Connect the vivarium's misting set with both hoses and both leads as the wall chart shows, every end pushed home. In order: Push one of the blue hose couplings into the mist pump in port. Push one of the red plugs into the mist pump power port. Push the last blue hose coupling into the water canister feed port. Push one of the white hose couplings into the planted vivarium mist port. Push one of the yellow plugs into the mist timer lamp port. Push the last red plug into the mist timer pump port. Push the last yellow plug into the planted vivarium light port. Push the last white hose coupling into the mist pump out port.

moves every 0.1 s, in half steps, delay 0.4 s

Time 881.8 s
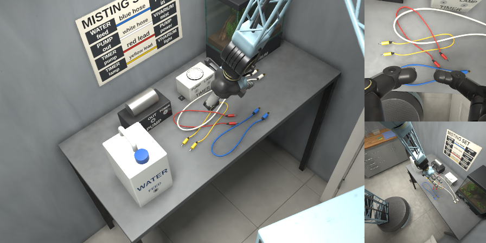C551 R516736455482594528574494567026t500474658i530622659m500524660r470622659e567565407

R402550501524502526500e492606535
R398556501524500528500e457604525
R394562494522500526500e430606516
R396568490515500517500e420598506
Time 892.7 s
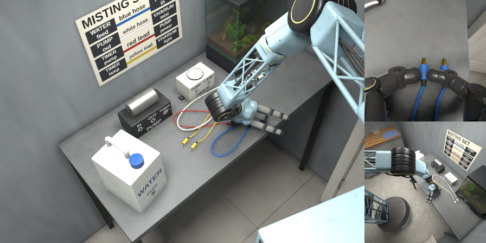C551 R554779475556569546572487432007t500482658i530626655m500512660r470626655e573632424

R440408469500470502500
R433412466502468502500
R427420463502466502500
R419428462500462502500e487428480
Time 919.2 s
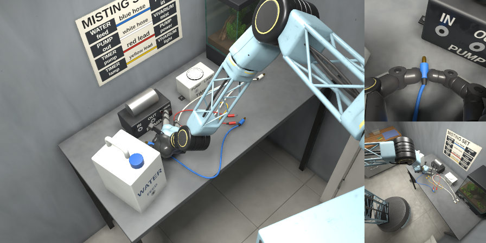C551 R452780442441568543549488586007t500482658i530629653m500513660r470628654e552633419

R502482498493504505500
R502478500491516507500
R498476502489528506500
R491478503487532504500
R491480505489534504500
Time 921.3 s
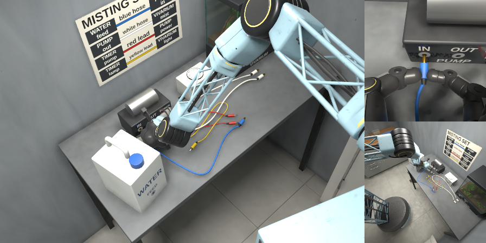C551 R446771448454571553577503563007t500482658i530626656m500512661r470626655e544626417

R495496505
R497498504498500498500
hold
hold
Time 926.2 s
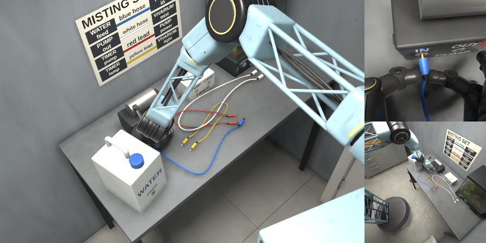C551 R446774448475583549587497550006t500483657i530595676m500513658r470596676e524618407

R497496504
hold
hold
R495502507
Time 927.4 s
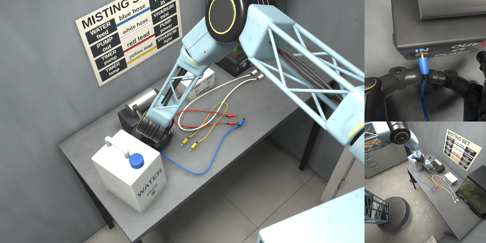C551 R446774448475583549587497550006t500483657i530595676m500513659r470596676e524618407

R492496511
R495496505
R500496502
R500498502
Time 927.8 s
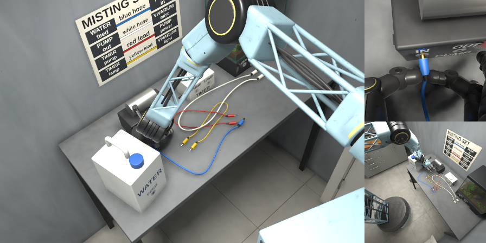C551 R446774448475583550587497550006t500484656i530595676m500513658r470596676e524618407

hold
hold
R493502507
R490504510
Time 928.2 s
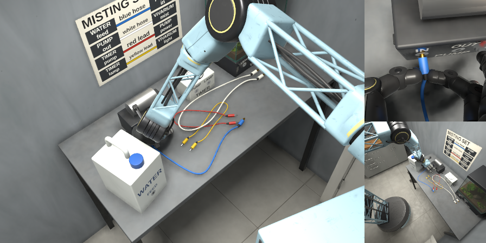C551 R446774448475583550587497550006t500483657i530595676m500512659r470596676e524617407

R487504514
R484504520
R480502523
R477502527
hold
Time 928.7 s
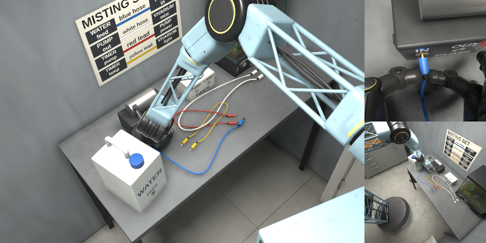C551 R446774448475583549587497550006t500483657i530595676m500512659r470596676e524617407

hold
R486498520
R492496513
R495496505
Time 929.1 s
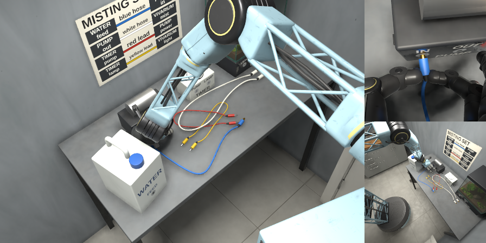C551 R445774448475583549587497549006t500484656i530595676m500514657r470596676e524619407

R500496500500500500500
R500496500
R498498502
hold
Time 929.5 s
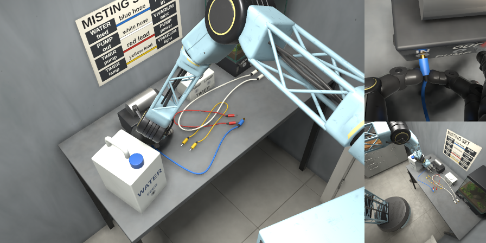C551 R446774448474583550587497549006t500484656i530595676m500513658r470596676e524618407

hold
R495502505
R492504509
R490504512
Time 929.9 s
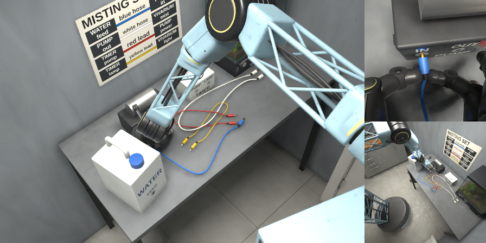C551 R446773448475583550587497549006t500483658i530595676m500512659r470596676e524617407

R485504516
R482502519
R480502523
R477500527
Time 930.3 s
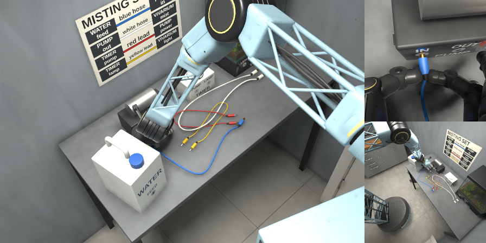C551 R446774448475583550587497549006t500483657i530595676m500512659r470596676e524618407

R475500530
hold
R479498527
R484496520
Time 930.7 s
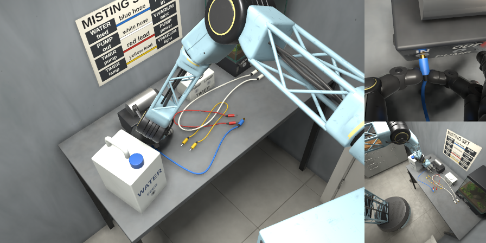C551 R445774448475583550587497549006t500484656i530595676m500513657r470596676e524618407

R492496513
R500498500
R505498493
R505500493
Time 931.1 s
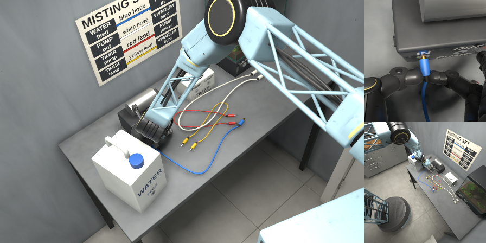C551 R445774449474583550587497549006t500485655i530595676m500514657r470596676e524619407

hold
hold
R500502498t500513492i500502499m500480488r500502499
R498500500t500505496i500514493m500491494r500513493
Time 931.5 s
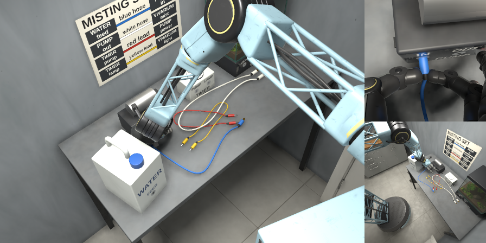C551 R445773449474583550587497549006t500483658i530595676m500512659r470596676e524617407

R498500500t500496500i500517491m500505499r500523486
Rt500492501i500521487m500510501r500520488
R500498500t500492501i500516489m500511501r500516489
R502492498t500494500i500513489m500509501r500510492
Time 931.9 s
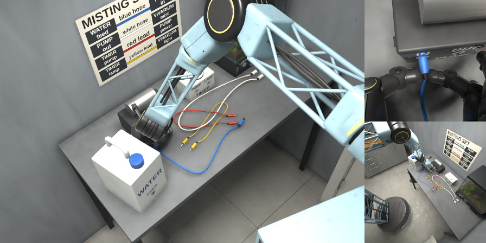C551 R445773449475583550587497549006t500483658i530596676m500512659r470596676e524617407

R516478491500504500500t500498500m500503501
R529468487502512500500
R544466493502530500500m500499500r500502498e510470502
R552472505502548498500e502480498
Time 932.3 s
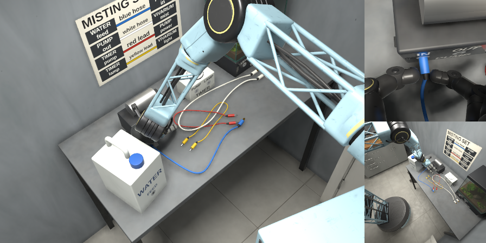C551 R445773449475583550587497549019t500478658i530617664m500520660r470619662e524617407

R554478515502556498500i500501500
R556484518502558498500r500502498
R557488522503560496500r500503497
R557490524503560496500
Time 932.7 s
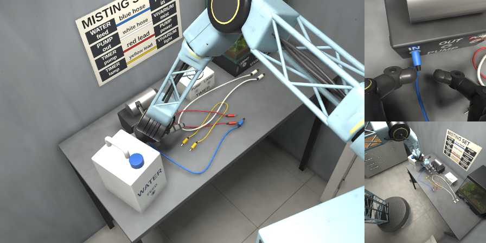C551 R451767447480582553592497540024t500475658i530624657m500523660r470624658e526611408

R554492526503560496500
R554492528503560496500
R554494528503560496500
R556494528503558496500
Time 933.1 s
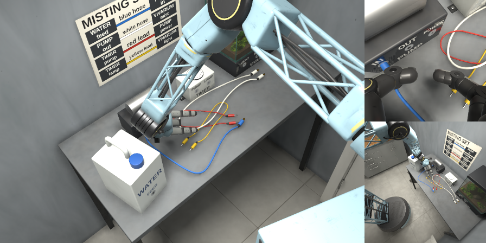C551 R465763452507581558600496492024t500475658i530625656m500523660r470622659e526611407

R556496528501558496500
R556496530501560496500
R556500528501560496500
R556500530501558496500
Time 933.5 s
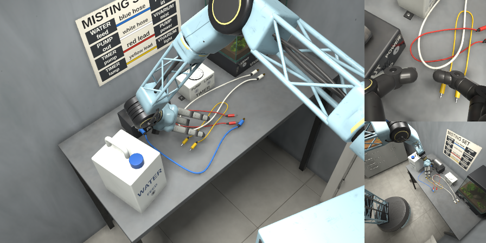C551 R475761457530580551589495455024t500475658i530625657m500523660r470622659e526615408

R556500528501558496500
R558500528501558496500
R558504528499558496500
R560506529499558496500
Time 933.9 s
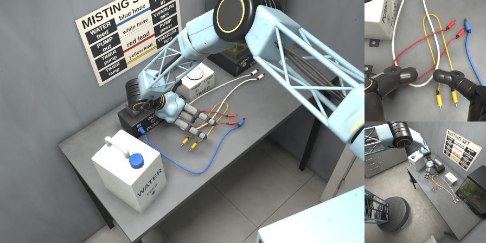C551 R488760463551579534561494421024t500475658i530625657m500523660r470622659e529623410

R560510529498556498500
R560512527498552498500
R557520520500536498500
R549526512500518498500
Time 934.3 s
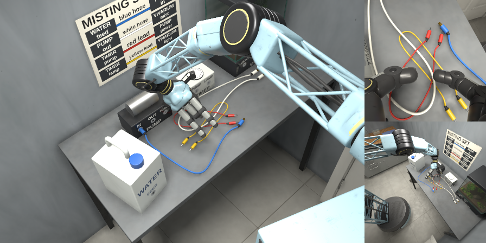C551 R502761469563578504516492402024t500475658i530625657m500523660r470622659e534639412

R527518507
R508506501
hold
hold
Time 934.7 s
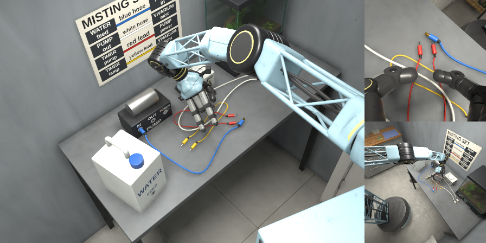C551 R513764473562577484485491402024t500475658i530625657m500523660r470622659e537649412

R515512496500502500500
R532528493500504498500
R546542490500506498500
R551546488502508500500
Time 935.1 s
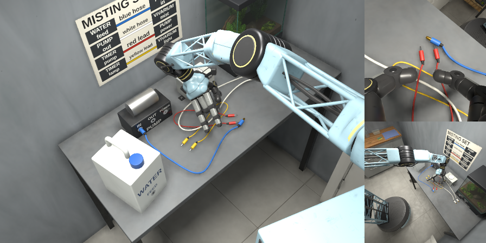C551 R517766474562577482482492402024t500475658i530625657m500523660r470622659e539652412

R538540490
R521530494500502500500
R507526497
R502522498
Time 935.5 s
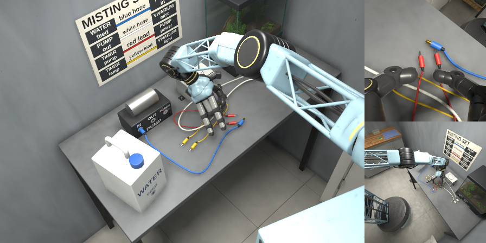C551 R524773472562576480479492403024t500475658i530625657m500523660r470622659e544655414

R502512500
Rr500502498
Rr500502498
R500504498
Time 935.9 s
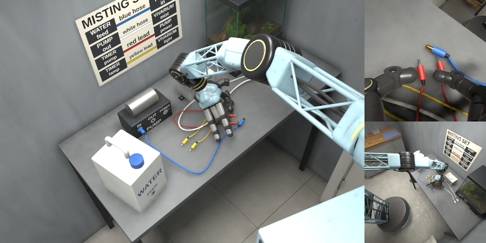C551 R528779471562576479477492403024t500475658i530625657m500523660r470622659e545658413

Rt500502500m500498500
Rt500505500m500495500r500501499
hold
Rt500504500m500495500
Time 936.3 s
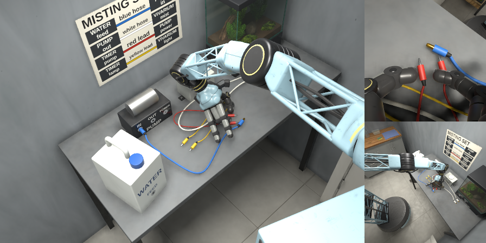C551 R528780471561576478477491403024t500475658i530625657m500523660r470624658e545660412

Rt500504500m500495500
Rm500495500
Rt500504499m500495500
Rt500504499m500495500
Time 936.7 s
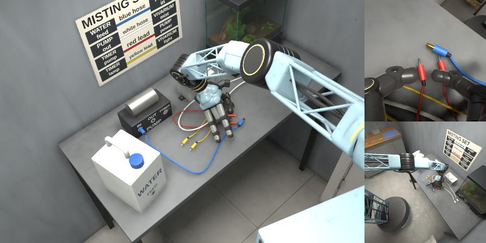C551 R528780471561576478477491403017t500479658i530625657m500519660r470623658e545660412

Rt500504499m500495500
Rt500504500m500495500
Rt500505497i500498501m500491495r500499500
R500504500t500511494i500495505m500482489r500496503
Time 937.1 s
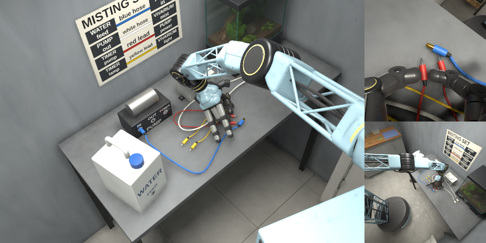C551 R528780471561576478477491403008t500482658i530625657m500514660r470623658e545660412

Rt500515490i500492506m500475483r500493506
Ri500492506r500490508
Rt500516489i500492506r500489509
Ri500492506r500488509
